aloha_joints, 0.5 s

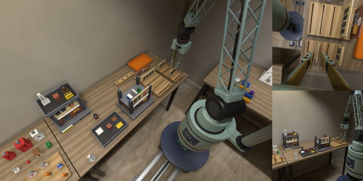R joints 109 25 132 0 23 60, -147 -514 112, 0 0 -100, 19 -98 0, 30. Torso joints 30. Base. Camera 640 36 930, -33 -49 -80, -83 55 1
[1.902, 0.436, 2.297, 0.000, 0.409, 1.048, 0.17, 0.030, 0.000, 0.000, 0.000]

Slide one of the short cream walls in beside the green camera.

[1.901, 0.510, 2.318, 0.000, 0.315, 1.051, 0.17, 0.030, 0.000, 0.000, 0.000]
